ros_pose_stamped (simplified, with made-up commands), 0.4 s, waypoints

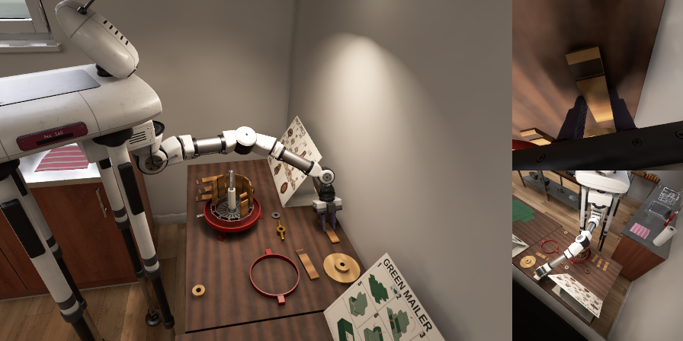R 781 -420 802, -17 -39 -91, 91 -41 0, 32. Base. Camera -54 -949 1730, 52 64 -57, 78 -63 2
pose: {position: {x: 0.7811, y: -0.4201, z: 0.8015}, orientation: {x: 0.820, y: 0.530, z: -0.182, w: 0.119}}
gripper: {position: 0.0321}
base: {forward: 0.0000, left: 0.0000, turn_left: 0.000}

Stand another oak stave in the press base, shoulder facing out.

pose: {position: {x: 0.7807, y: -0.4199, z: 0.8195}, orientation: {x: 0.820, y: 0.529, z: -0.182, w: 0.119}}
gripper: {position: 0.0000}
base: {forward: 0.0000, left: 0.0001, turn_left: 0.000}
